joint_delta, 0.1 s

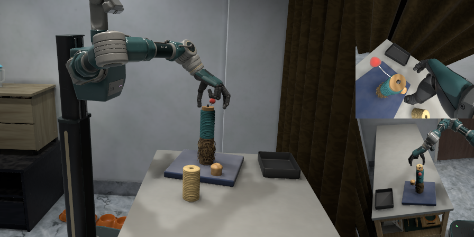R joints 113 44 -105 113 71 -67 67, 553 -75 278, 1 0 -100, 99 14 1, 78, tips 15 0 124, 24 93 126, 6 93 126, -10 40 66, -22 40 59. Torso joints 658. Base. Camera 817 -1364 574, -29 92 -26, 95 30 1

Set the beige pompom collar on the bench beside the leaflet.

R530441519509524414618499t500500500i500500500m500500500r500500500l500500499 B500500500
